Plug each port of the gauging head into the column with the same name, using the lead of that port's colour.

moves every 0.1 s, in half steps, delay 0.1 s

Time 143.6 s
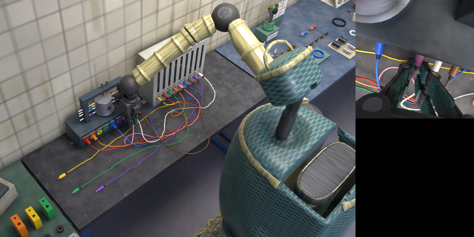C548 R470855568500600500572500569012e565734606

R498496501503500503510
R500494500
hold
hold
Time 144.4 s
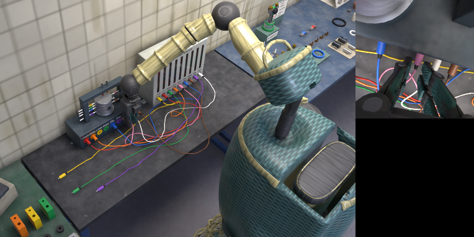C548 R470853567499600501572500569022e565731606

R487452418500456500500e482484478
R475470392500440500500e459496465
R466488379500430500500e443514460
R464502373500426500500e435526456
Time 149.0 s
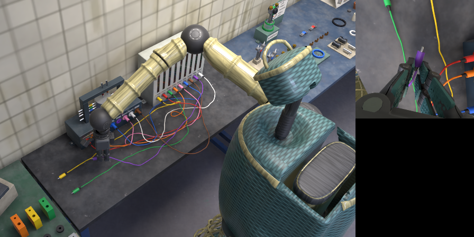C548 R445849515497600499486500599012e536742581

R559488601502576499500e563452549
R572494596502570499500e569452551
R576500589502564499500e568456547
R568510579502556499500e556468536
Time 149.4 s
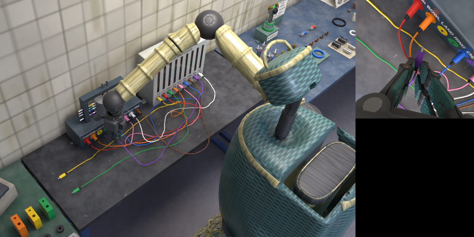C548 R457846537496600502541500591012e550731592

R552518567500546500500e543482528
R530526553500532500500e526498521
R513532540501520497500e509510514
R502530525501510497500
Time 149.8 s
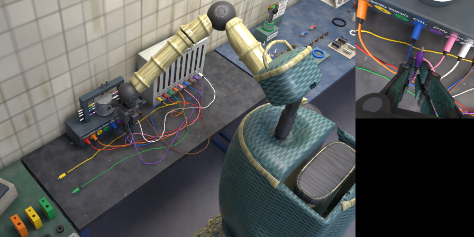C548 R469850552497600503570500572012e560727599

R495522510
R495510504
R498502501501500502500
hold
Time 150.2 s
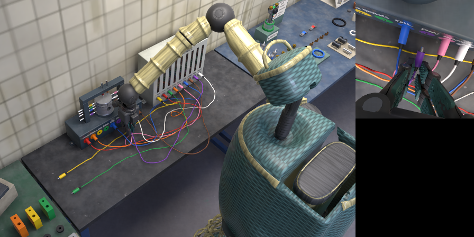C548 R469855556498600503573499568012e559730600

hold
R490498509497500497500
R481498519494500494500
R481500519494500496500
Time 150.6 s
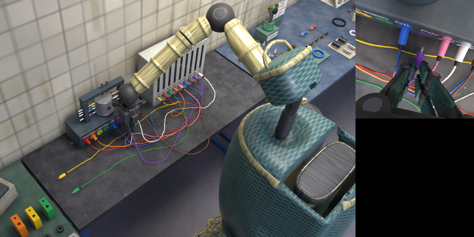C548 R468855557498600503573500568012e559730600

R487502513
R490498508
R490498509e501506504
R490498509503500501500e501506504
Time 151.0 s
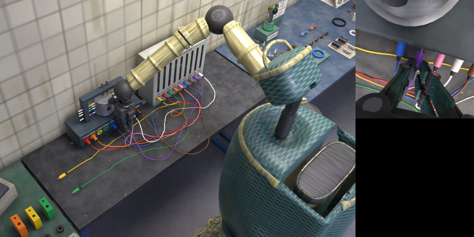C548 R465855560500600500573500568012e558733601

R489496512504500505500e500498500
R485496513
R484496516506500506500
R486496515
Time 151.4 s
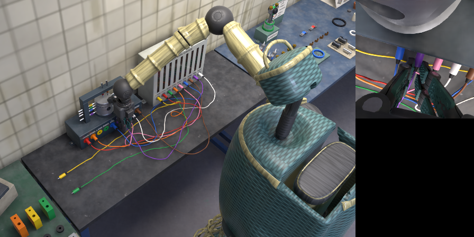C548 R464855561500600500573500568012e558735602

R489494512
hold
hold
R494494506
R498494501503500503510
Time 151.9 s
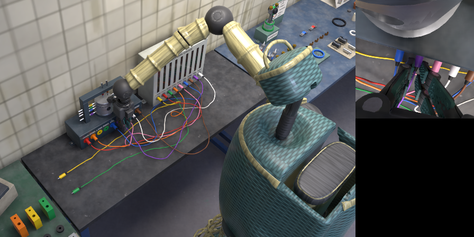C548 R463855562499600502573500568012e558734601

R500494500
hold
hold
R499498498
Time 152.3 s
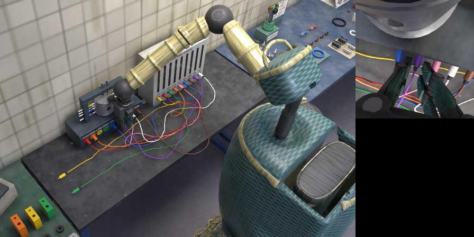C548 R463854562498600503573500568022e558733601

R501482496
R499464485500494500520e508484497
R478452459500474500500e492492488
R450454432500454500500e468504473
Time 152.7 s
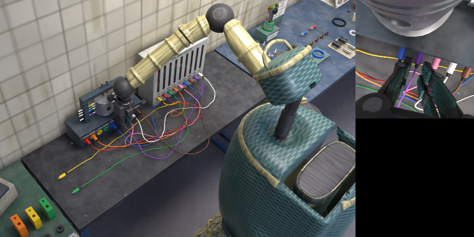C548 R463850560498600503572500569027e559730601

R426470415500440500500e442522458
R412490407500430500500e427544451
R407502404500424500500e420558444
R406508407498424501500e420560436
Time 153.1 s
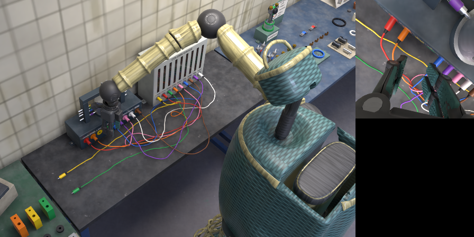C548 R448843543497600502536500593042e548735592

R405510405498426501500e421560427
R405510405499426503500e424564422
R411512409501428502500e431562418
R416516418501432502500e436562414
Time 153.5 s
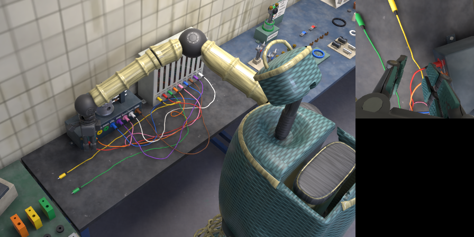C548 R430845525498600499487501599042e530749577

R428522429499442503500e446558421
R440528440499454503500e457552428
R456534458501466502500e471548444
R472538471501478502500
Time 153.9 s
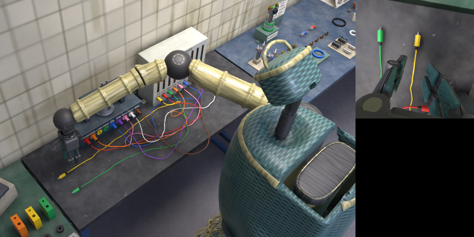C548 R412849506499600497440501580042e518762559

R485534488501490502500
R495524497
hold
hold
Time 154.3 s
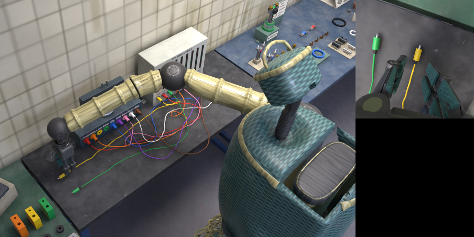C548 R408856502499600498431501573042e515768553

R500500500
hold
R500504500500498500479
R501516502501496502500
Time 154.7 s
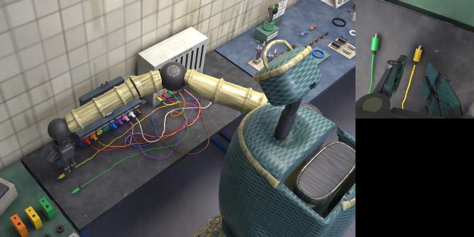C548 R408857502498600498432500573042e515768553

R502532499501494502500
R502536499
R499532498
R500522500e498522501
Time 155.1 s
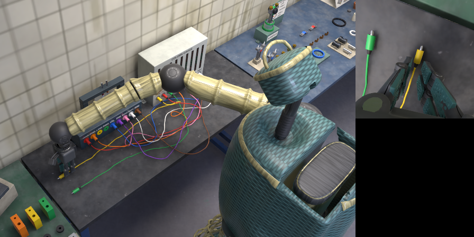C548 R408863503497600498429500571021e515771552

R502514499e501516504
R500508500e499504498
Re499500496
hold
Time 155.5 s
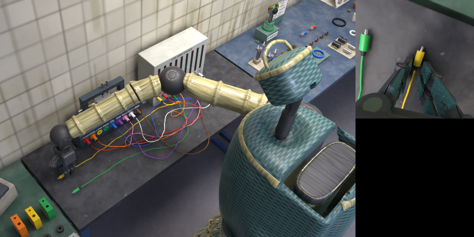C548 R408866503497600498429500571021e514774552

hold
R500504500498500501490
R500504500498500501490
R501504497500500500490
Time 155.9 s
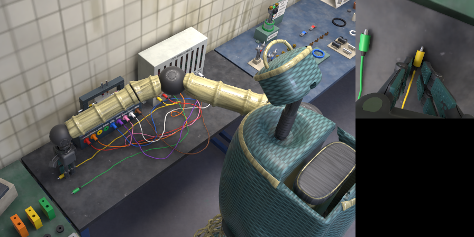C548 R408866503498600498429500571020e514773552

R501504497500500500493
R501504497500500500493
R502504499500500500494
hold
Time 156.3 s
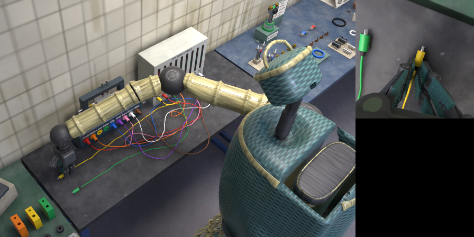C548 R408866503497600498429499571012e514773552

hold
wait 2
R503486497
R509464497499504498500
R527434506500520500500e518446534
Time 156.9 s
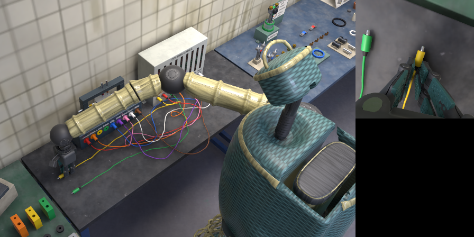C548 R408864502497600498430500571012e515772552

R547420520500540500500e532428557
R563432538498558501500e540422569
R571458548497572499500e546426569
R573478554499576498500e547438565
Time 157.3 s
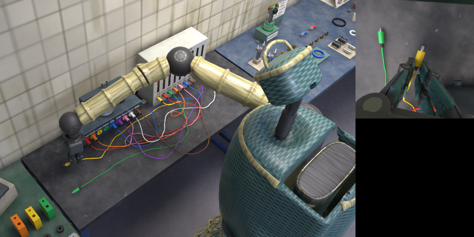C548 R419850508495600499458499591012e521758563

R571488556499576498500e546444556
R569494557499576498500e545444548
R569496557499576498500e546446544
R567498556499574498500e544450538
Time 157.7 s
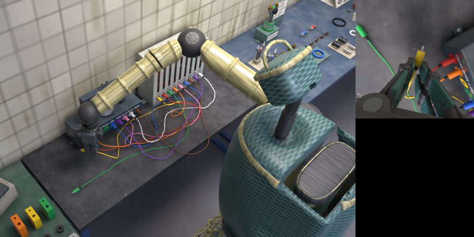C548 R435847520495600501514500599012e531744576

R562502553499570498500e542454532
R552508550500562500500e533464525
R540514546502552499500e525476519
R525524538501538497500
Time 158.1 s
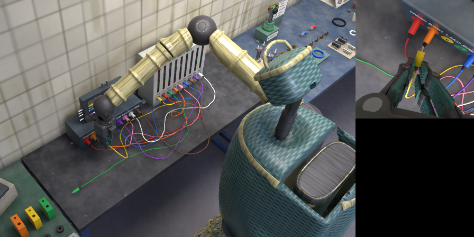C548 R447849531496600502560500580012e540734583

R513528532499528498500
R501526523500516500500
R496520514
R497512505
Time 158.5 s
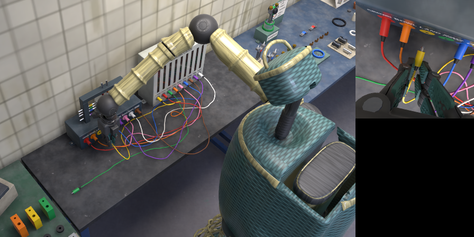C548 R449854537497600503573500568012e542734585

hold
hold
hold
R490498508497500497500
R482496516494500494500
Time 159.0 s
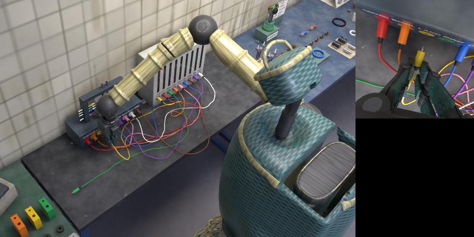C548 R449855538497600503573500569012e541735585

R483498518494500496500e501526515
R487498513
R490498509
R490498508
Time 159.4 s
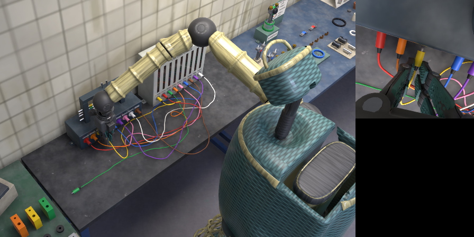C548 R446855541500600500573500569012e541739587

R490500509503500501500
R487498513503498503500
R485498513504498505500
R484496516504500505500
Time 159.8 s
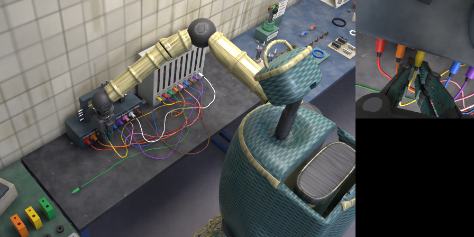C548 R444854542500600500572500569012e541740587

R484496516
R486496515
hold
hold
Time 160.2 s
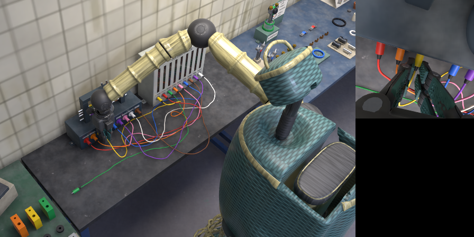C548 R444854543500600500573500569012e540740586

hold
R496498506506498506500
R502500499507498508500e503482495
R502500499506500506500
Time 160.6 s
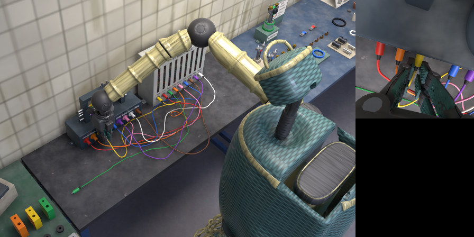C548 R444855543498600502572500569012e540739586

R498498501503500503500
R497496503
R495496504
R492496507503500503500
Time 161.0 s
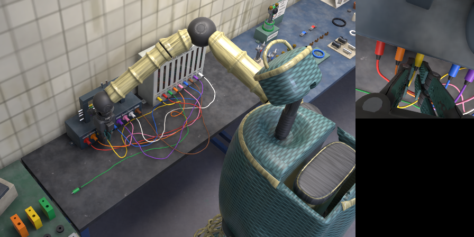C548 R444855543497600504572500569012e541738586

R490496509
R489496512
hold
hold
R493496504
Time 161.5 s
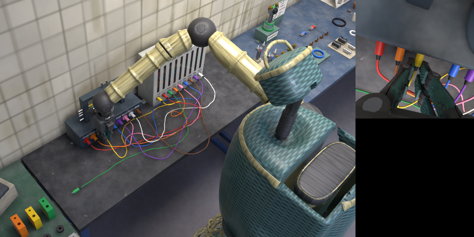C548 R444855543497600504572500569012e540738585

R498496501503500503510
R500496500
hold
R501498497
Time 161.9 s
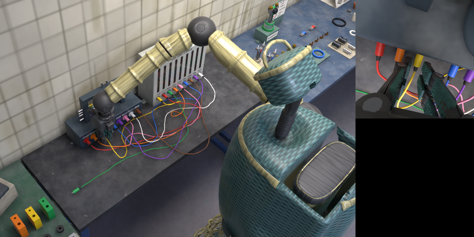C548 R443855543496600505572500569022e541737585

R501496497
R503482495500498500500e508494506
R504466486498494501520e510488505
R498454461498474501500e503484495
